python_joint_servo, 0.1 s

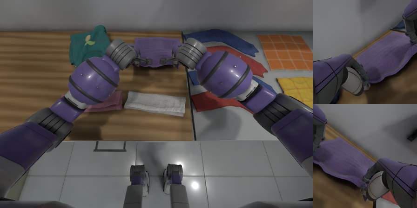R joints 66 29 -56 101 11 -73 57, 571 -86 796, 12 0 -99, 99 1 12, 1, tips 16 41 122, 21 58 125, 4 57 124, -13 54 122. L joints 57 23 -42 101 6 -74 45, 571 90 795, 12 0 -99, -99 0 -12, 0, tips 18 -43 122, 23 -59 125, 5 -57 125, -13 -53 122. Torso joints 405. Base. Head 0 66. Camera 155 0 1261, 41 0 -91, 0 -100 0
right.servo_j([1.155, 0.505, -0.976, 1.755, 0.194, -1.272, 0.989])
right.gripper.move(0.001)
right.move_thumb(0.016, 0.041, 0.122)
right.move_index(0.021, 0.058, 0.125)
right.move_middle(0.004, 0.057, 0.124)
right.move_ring(-0.013, 0.054, 0.122)
left.servo_j([0.996, 0.393, -0.740, 1.758, 0.098, -1.300, 0.792])
left.gripper.move(0.000)
left.move_thumb(0.018, -0.043, 0.122)
left.move_index(0.023, -0.059, 0.125)
left.move_middle(0.005, -0.057, 0.125)
left.move_ring(-0.013, -0.053, 0.122)
torso.move(0.405)
base.move(0.000, 0.000, 0.000)
head.move(0.001, 1.150)

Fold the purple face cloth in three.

right.servo_j([1.131, 0.524, -0.975, 1.820, 0.169, -1.301, 1.009])
right.gripper.move(0.000)
right.move_thumb(0.019, 0.064, 0.111)
right.move_index(0.020, 0.041, 0.118)
right.move_middle(0.005, 0.050, 0.121)
right.move_ring(-0.013, 0.054, 0.121)
left.servo_j([0.965, 0.411, -0.739, 1.829, 0.076, -1.327, 0.808])
left.move_thumb(0.019, -0.066, 0.111)
left.move_index(0.020, -0.041, 0.118)
left.move_middle(0.004, -0.050, 0.121)
